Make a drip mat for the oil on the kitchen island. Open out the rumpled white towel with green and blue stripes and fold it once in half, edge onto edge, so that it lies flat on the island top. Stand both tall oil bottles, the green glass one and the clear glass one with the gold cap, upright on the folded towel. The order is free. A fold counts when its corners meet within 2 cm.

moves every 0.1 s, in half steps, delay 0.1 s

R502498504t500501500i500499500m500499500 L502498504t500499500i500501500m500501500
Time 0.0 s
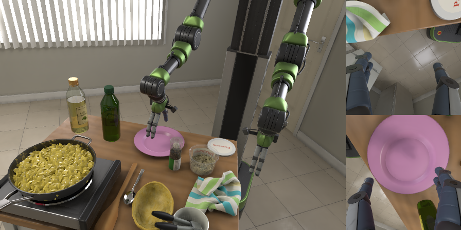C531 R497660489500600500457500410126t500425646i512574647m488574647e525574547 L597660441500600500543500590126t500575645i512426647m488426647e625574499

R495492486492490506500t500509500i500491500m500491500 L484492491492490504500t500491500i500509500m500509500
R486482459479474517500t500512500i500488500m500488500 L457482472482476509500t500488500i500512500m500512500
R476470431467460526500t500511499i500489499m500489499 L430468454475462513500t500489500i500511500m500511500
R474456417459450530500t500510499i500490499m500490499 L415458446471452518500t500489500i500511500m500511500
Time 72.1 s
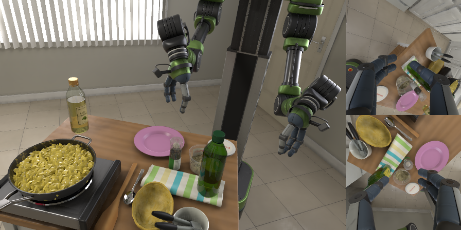C531 R510601440500600499455501589062t500460646i512539646m488539647e527592524 L602625413473591468423460450028t500523645i512478647m488478647e644633508

R366500583502514500500
R366502583502516500500
R366502583502516500500 L500498502
R368500583500516500500
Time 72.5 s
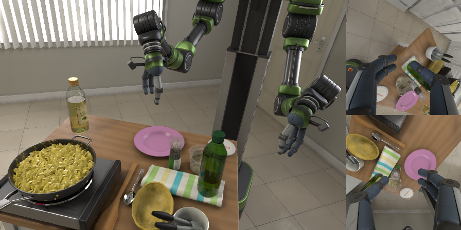C531 R489602452501600500462500592062t500460646i512539646m488539647e516596531 L602625413473591468423460450028t500523645i512478647m488478647e644633508

R368500583500516500500
R368500583500516500500
R368500583500516500500
R368500583500514502500
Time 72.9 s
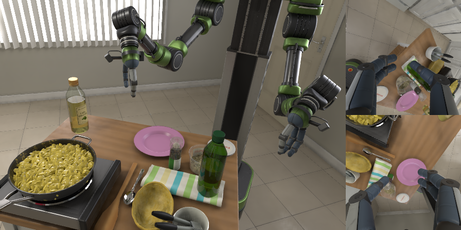C531 R468602464501600500470501595062t500460646i512539646m488539647e505597538 L602625413473591468423460450028t500523645i512478647m488478647e644633508

R368500583500514502500
R368500581500514502500
R368500581500516500500
R368500581500516500500
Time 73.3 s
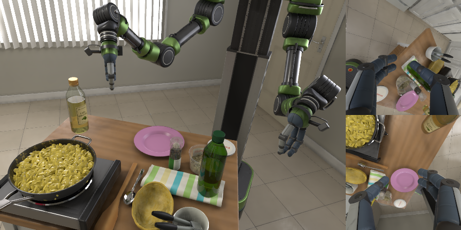C531 R448602476501600500477501597062t500460646i512539646m488539647e495595545 L602625413473591468423460450028t500523645i512478647m488478647e644633508

R370500583500516500500
R370500583500516502500
R370500583500516502500
R370500583500516502500
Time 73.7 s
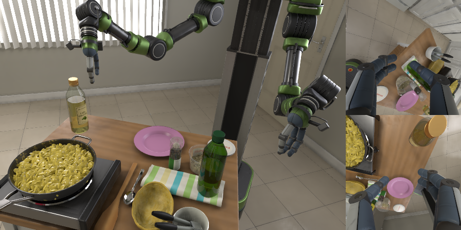C531 R427603489501600500485500599062t500460646i512539646m488539647e485590552 L602625413473591468423460450028t500523645i512478647m488478647e644633508

R370500583500514502500
R376498578500514500500
R411498559
R450496535
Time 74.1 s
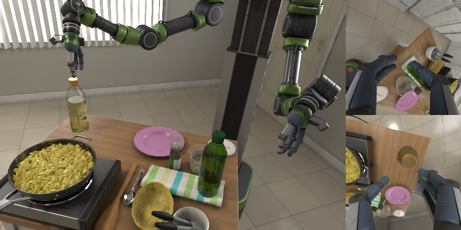C531 R407603501501600500493500600062t500460646i512539646m488539647e476580559 L602625413473591468423460450028t500523645i512478647m488478647e644633508

R483498515
R498496504500502502500
hold
hold
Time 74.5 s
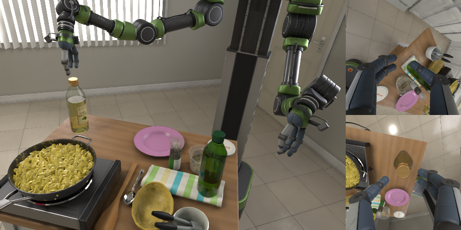C531 R403603503501600500495500600062t500460646i512539646m488539647e473574562 L602625413473591468423460450028t500523645i512478647m488478647e644633508

R504528502
R506556502
R506576502
R506578502
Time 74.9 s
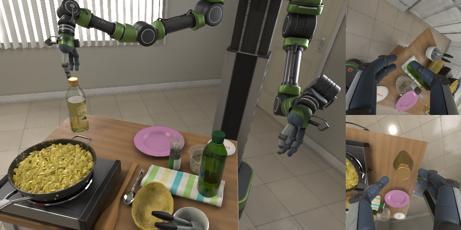C531 R403608503501600500495500600062t500460646i512539646m488539647e474577562 L602625413473591468423460450028t500523645i512478647m488478647e644633508

R504576502
R504570502
R504552502
hold
